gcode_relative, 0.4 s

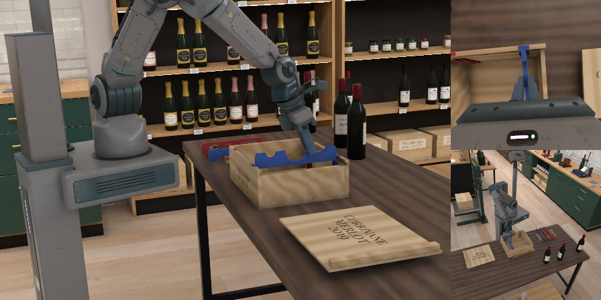R 453 -324 946, 35 -10 -93, -28 -96 0, 8. Base. Camera -413 -1408 1306, 48 84 -25, 86 -50 -5

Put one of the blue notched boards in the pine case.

G91 G1 X0.4 Y-0.1 Z-39.2 A0.0 B0.0 C0.0 S0.4
